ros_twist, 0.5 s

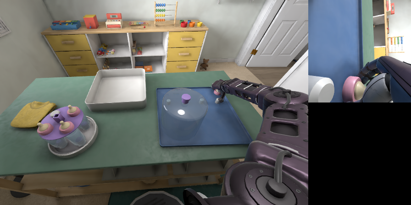R 495 -643 23, 8 -60 -80, 99 14 0, 43, tips 13 11 105, 18 67 105, 3 67 105, -11 65 102, -23 67 92. Base. Head -24 47. Camera 123 -36 547, 62 -27 -73, -40 -92 0

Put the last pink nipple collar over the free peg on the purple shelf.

twist: {linear: {x: 0.000, y: -0.001, z: 0.001}, angular: {x: 0.00, y: 0.00, z: 0.00}}
gripper: {position: 0.024}
thumb: {thumb_x: 0.002, thumb_y: 0.031, thumb_z: -0.005}
index: {index_x: -0.001, index_y: -0.019, index_z: -0.002}
middle: {middle_x: 0.001, middle_y: -0.010, middle_z: -0.002}
ring: {ring_x: 0.000, ring_y: -0.009, ring_z: 0.000}
little: {little_x: 0.000, little_y: -0.009, little_z: 0.000}
cmd_vel: {linear: {x: 0.000, y: 0.000}, angular: {z: 0.000}}
head: {pan: 0.00, tilt: 0.00}
